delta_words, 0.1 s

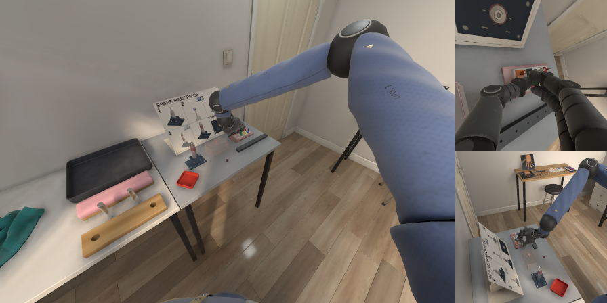R 57 527 801, 26 69 67, 78 -56 27, 0, tips 0 -8 176, 15 5 176, -15 10 178. Base. Camera 597, 0 66 75, 100 0 0

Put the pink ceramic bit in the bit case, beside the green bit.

R down 2 tipaway 0t500508496i500497499m500490496 B500500500
